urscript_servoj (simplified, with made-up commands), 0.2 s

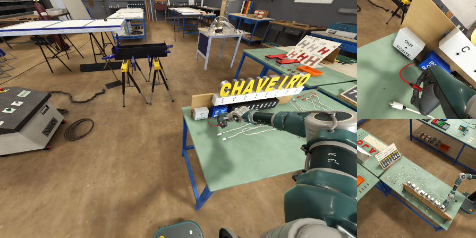R joints 85 61 -121 73 -96 20 -159, 609 -410 40, -1 0 -100, 100 3 -1, 0, tips 18 36 106, 19 57 107, 7 44 63, -11 42 56, -22 42 51. Torso joints 764. Base. Head -11 46. Camera 133 -19 666, 68 -14 -72, -20 -98 0
servoj([1.4806, 1.0588, -2.1138, 1.2722, -1.6773, 0.3410, -2.7786])
rq_move(254)
set_thumb([0.018, 0.036, 0.106])
set_index([0.019, 0.057, 0.107])
set_middle([0.007, 0.044, 0.063])
set_ring([-0.011, 0.042, 0.056])
set_little([-0.022, 0.042, 0.051])
set_torso([0.764])
set_base([0.000, 0.000, 0.0000])
set_head([-0.1999, 0.7989])

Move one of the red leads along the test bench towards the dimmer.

servoj([1.4796, 1.0589, -2.1128, 1.2704, -1.6711, 0.3403, -2.7850])
set_thumb([0.019, 0.042, 0.103])
set_index([0.020, 0.050, 0.104])
set_middle([0.007, 0.045, 0.063])
set_ring([-0.011, 0.043, 0.056])
set_base([0.000, 0.010, -0.0009])
set_head([-0.1988, 0.7992])
